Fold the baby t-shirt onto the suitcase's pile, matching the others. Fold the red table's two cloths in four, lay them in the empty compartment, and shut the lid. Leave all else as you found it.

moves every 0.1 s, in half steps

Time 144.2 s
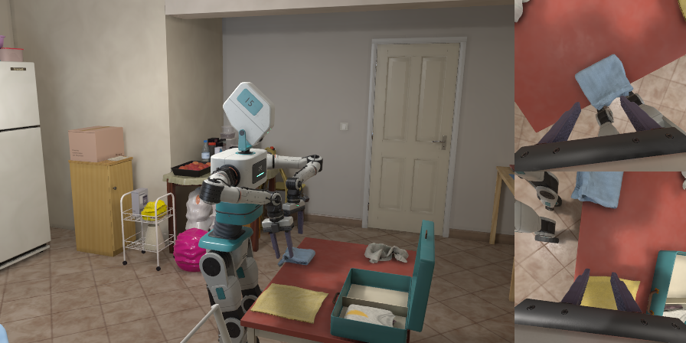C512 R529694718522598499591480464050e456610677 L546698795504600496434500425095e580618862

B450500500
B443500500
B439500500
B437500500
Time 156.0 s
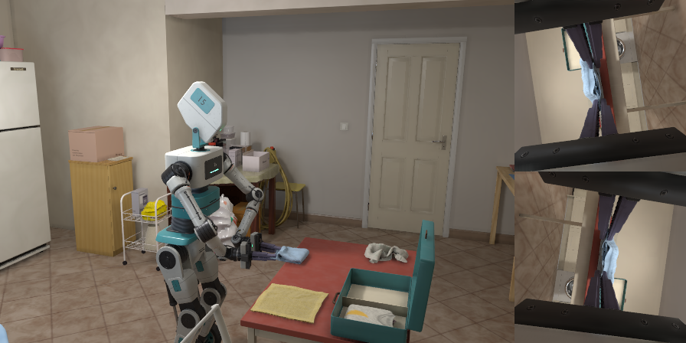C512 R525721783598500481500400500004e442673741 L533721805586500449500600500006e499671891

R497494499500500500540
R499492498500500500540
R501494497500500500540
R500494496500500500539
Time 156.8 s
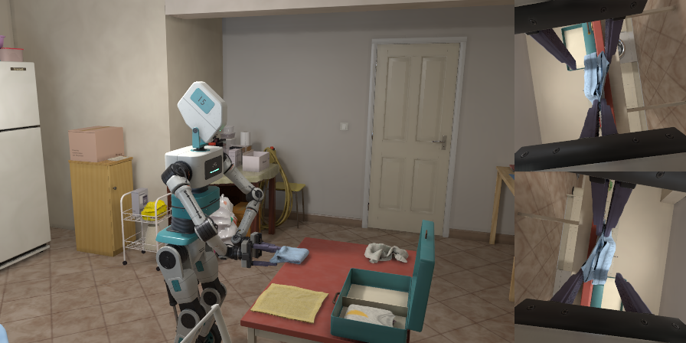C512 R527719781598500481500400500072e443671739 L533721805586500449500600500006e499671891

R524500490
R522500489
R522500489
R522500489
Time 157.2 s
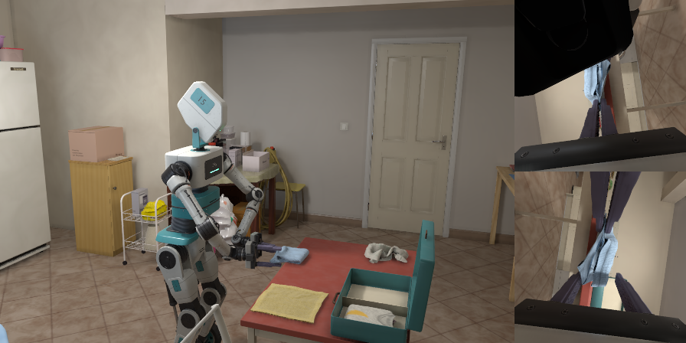C512 R532719778598500481500400500072e445669739 L533721805586500449500600500006e499671891

R523500491
R517500494
hold
hold
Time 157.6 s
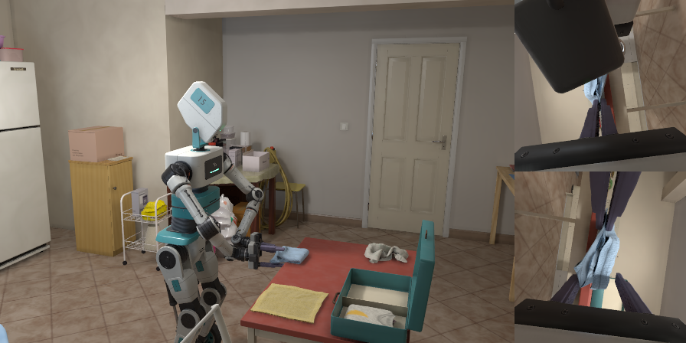C512 R535719777598500481500400500072e446669739 L533721805586500449500600500006e499671891

R497506499500500500486
R497512499500500500474
R498512501
R498510501500500500462
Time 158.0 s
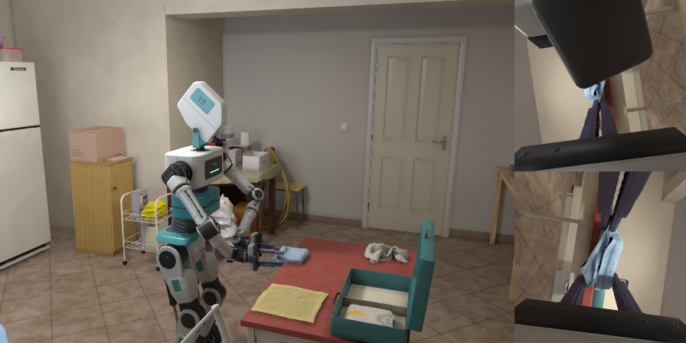C512 R534721777598500481500400500041e445670740 L533721805586500449500600500006e499671891

R498506501
R497502502500500500490
R496500500500500500490
R496500500500500500490
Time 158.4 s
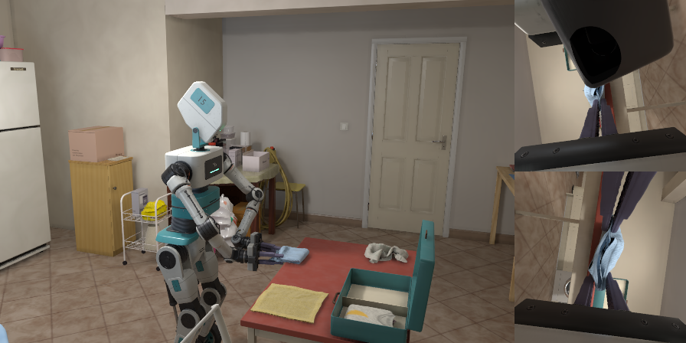C512 R534722778598500481500400500024e445670741 L533721805586500449500600500006e499671891

R496498500500500500490
R497496502500500500490
R498496501
hold
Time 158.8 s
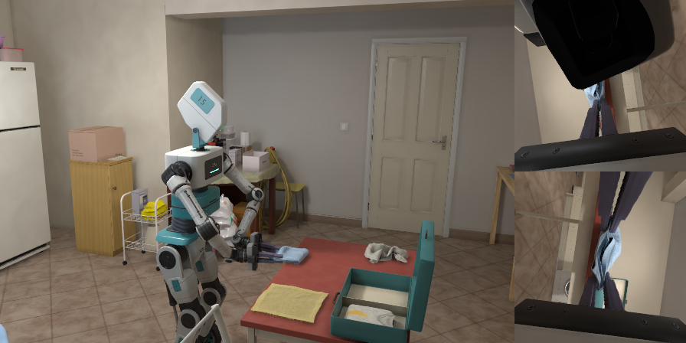C512 R533721778598500481500400500015e445670740 L533721805586500449500600500006e499671891

R502498499500500500493
R500500500500500500493
R500500500500500500493
hold
R500500500500500500495
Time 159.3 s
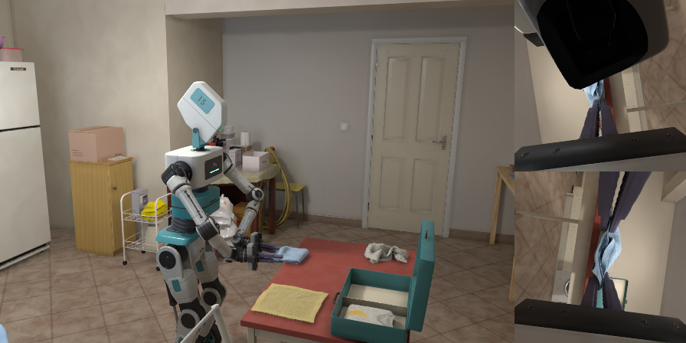C512 R533721778598500481500400500010e445670740 L533721805586500449500600500006e499671891

R500500500500500500495
R500500500500500500495
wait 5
L498498501499500498530
L498496501499500498540
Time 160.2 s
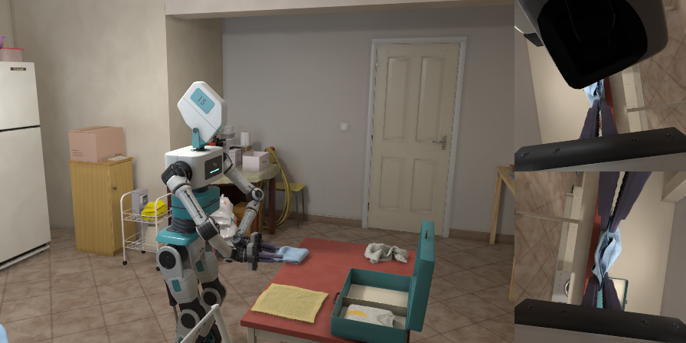C512 R533721778598500481500400500009e445670740 L533721805586500449500600500006e499671891

L500496500500502500540
L501496502500500500540
L501496502500500500528
L503496501
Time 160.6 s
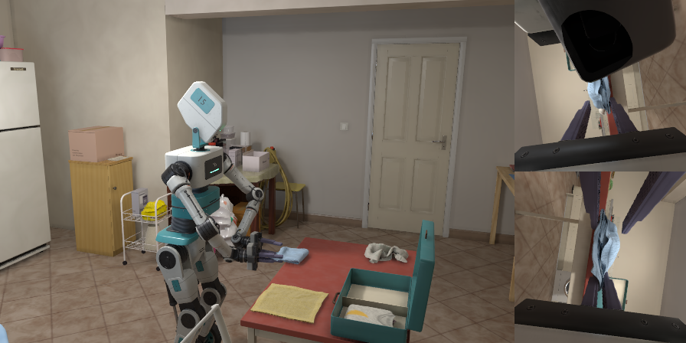C512 R533721778598500481500400500009e445670740 L533720805586500449500600500046e499671891

L512498497
L521500492e508492490
L523500491
L523500491
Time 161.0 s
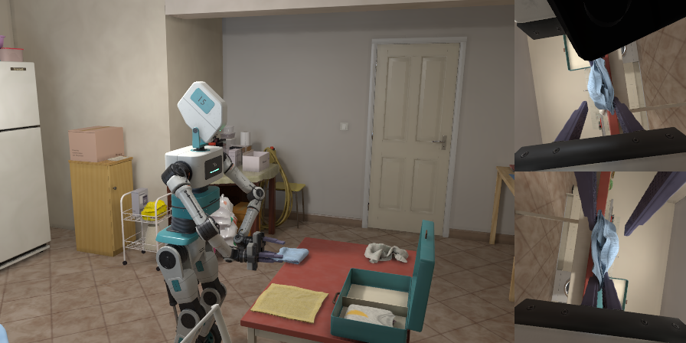C512 R533721778598500481500400500009e445670740 L536720804586500449500600500060e501670890

L523498491
L524498493
L523500491
L521502492500500500486
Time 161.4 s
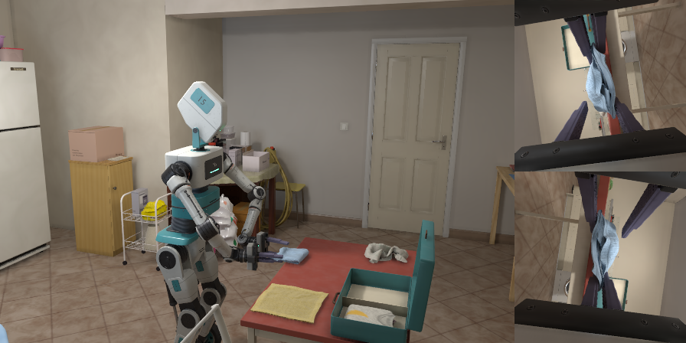C512 R533721778598500481500400500009e445670740 L542720802586500449500600500060e501669889

L513506494
L503510498500500500474
L498510501
L497508502500500500468
